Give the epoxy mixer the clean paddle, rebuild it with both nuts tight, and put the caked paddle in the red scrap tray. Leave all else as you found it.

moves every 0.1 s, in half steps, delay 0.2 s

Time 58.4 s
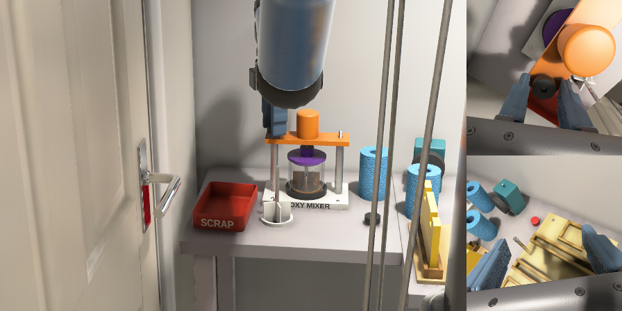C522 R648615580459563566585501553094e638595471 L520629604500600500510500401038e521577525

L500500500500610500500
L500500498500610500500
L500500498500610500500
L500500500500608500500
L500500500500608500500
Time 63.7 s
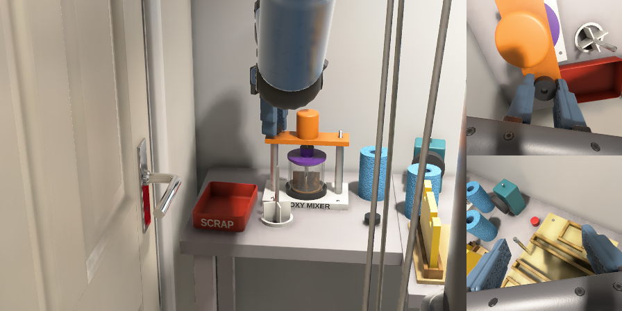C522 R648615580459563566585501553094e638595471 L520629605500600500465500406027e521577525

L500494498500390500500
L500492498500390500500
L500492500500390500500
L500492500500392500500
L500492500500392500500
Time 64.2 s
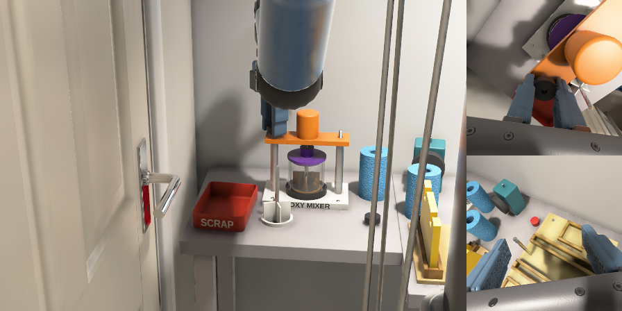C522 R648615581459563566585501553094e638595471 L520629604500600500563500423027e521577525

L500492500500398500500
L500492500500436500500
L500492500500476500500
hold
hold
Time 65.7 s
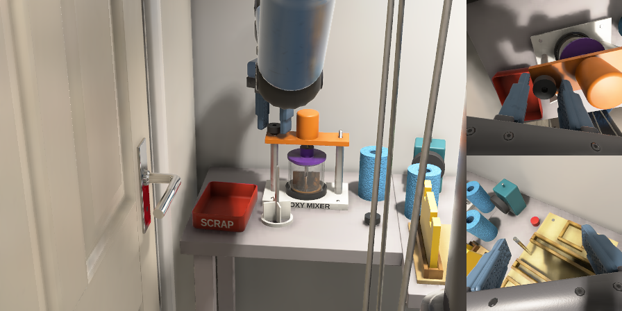C522 R648615580459563566585501553094e638595471 L520628605500600500574500432038e521577525

L500500498500610500500
L500500500500610500500
L500500500500610500500
L500500500500610500500
L500500500500608500500
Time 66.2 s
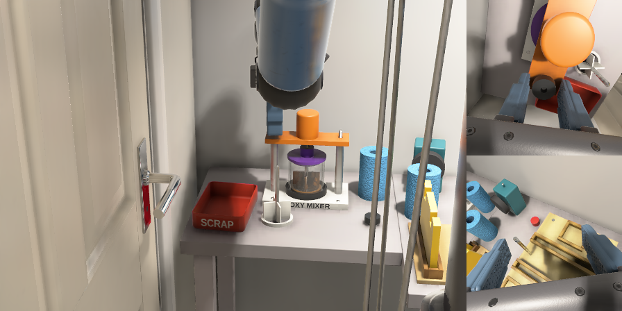C522 R648615580459563566585501553094e638595471 L520628604500600500478500402038e521577525

L500500500500608500500
L500500498500610500500
L500500498500610500500
L500500500500610500500
L500500500500610500500
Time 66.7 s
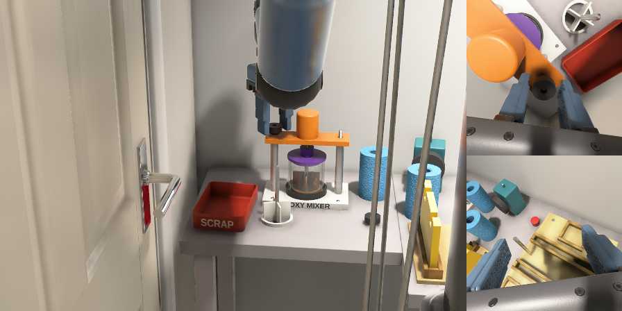C522 R648615580459563566585501553094e638595471 L520629604500600500405500470038e521577525

L500500500500608500500
L500500500500608502500
L500498500500610502500
L500498498500610500500
L500500500500610500500
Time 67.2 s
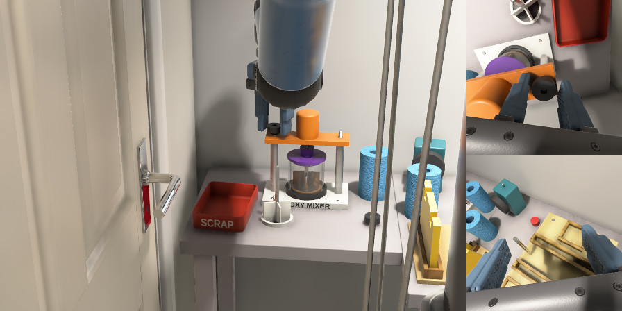C522 R648615580459563566585501553094e638595471 L520629604500600500426500567038e521577525

L500500500500610500500
L500500500500610500500
L500500500500610500500
L500500500500610500500
L500500498500610500500
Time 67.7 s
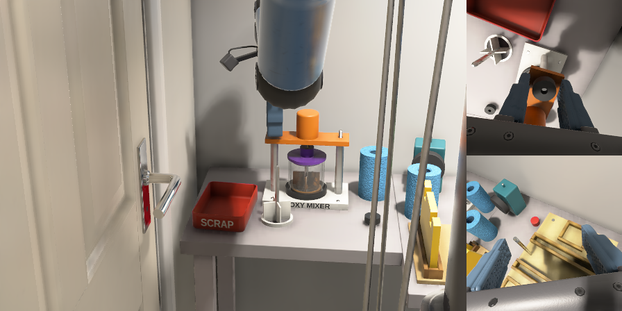C522 R648615580459563566585501553094e638595471 L520629604500600500511500599038e521577525

L500500498500608500500
L500500500500608500500
L500500500500602500500
L500500500500564500500
hold
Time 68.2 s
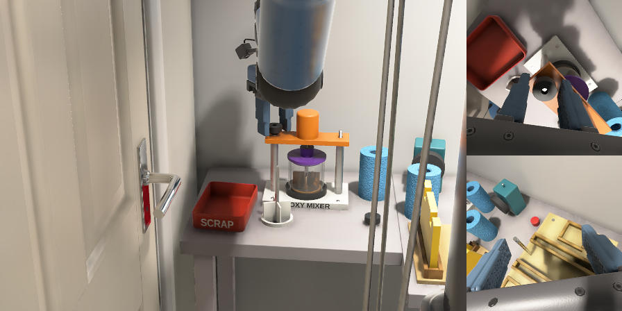C522 R648615580459563566585501553094e638595471 L520629604500600500594500533038e521577525

L500498500
L500498500502500500500
hold
L500500498
L500500498500500500462
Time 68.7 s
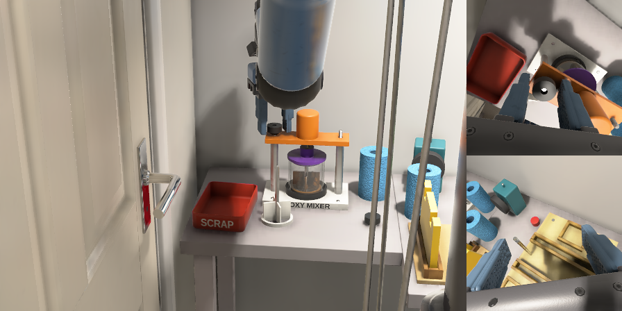C522 R648615580459563566585501553094e638595471 L520629605500600500597500523038e521577525

hold
hold
hold
hold
hold
hold
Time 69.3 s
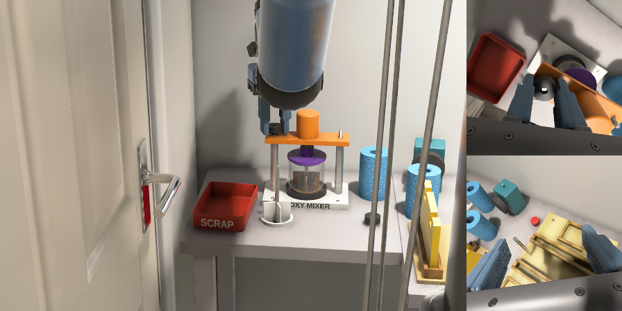C522 R648615580459563566585501553094e638595471 L520629604500600500597500523028e521577525

hold
L500498500500454500500
L500498500500406500500
L500498500500392500500
L500498500500392498500
L500498500500390498500
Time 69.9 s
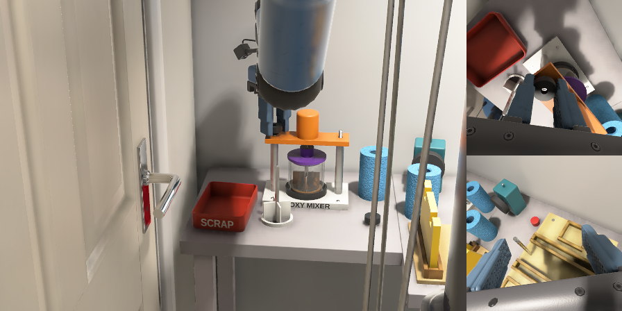C522 R648615580459563566585501553094e638595471 L520629604500600500570500571028e522577525

L498496500500390500500
L498496500500390500500
L500496500500390500500
L500496498500390500500
L500496498500390500500
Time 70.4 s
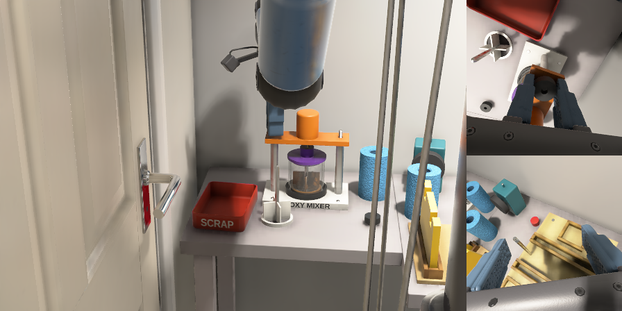C522 R648615580459563566585501553094e638595471 L520629605500600500474500596028e522577525

L500496498500390500500
L500496498502390500500
L500496498500390500500
L500494498500392500500
L500494498500392500500
